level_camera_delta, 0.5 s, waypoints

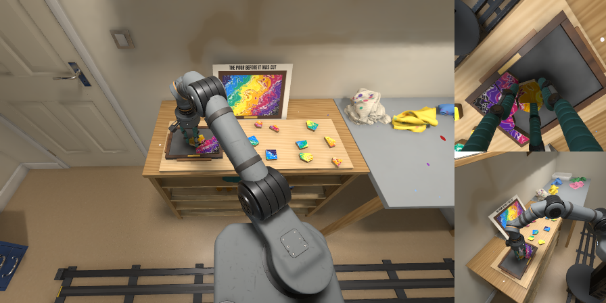R -166 738 589, 0 100 0, -100 0 -5, 46. Base. Camera 813, 0 82 58, 100 0 0

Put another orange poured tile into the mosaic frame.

R499510498501507502494 B500500500
